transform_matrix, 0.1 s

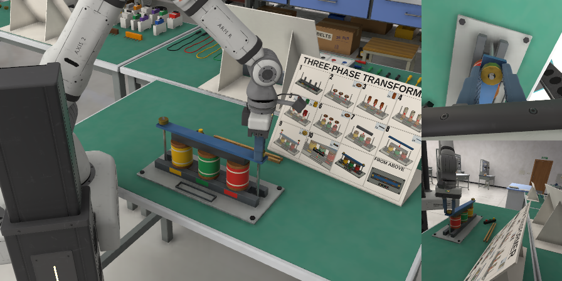R 14 -483 955, 0 0 -100, -92 40 0, 27. Base. Camera -971 -178 1620, 84 -16 -52, -18 -98 0
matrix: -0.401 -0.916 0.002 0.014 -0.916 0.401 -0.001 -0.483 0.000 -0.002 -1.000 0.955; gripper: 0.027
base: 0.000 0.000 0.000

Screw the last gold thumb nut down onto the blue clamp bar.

matrix: -0.824 -0.567 0.001 0.013 -0.567 0.824 -0.001 -0.484 0.000 -0.002 -1.000 0.955; gripper: 0.017
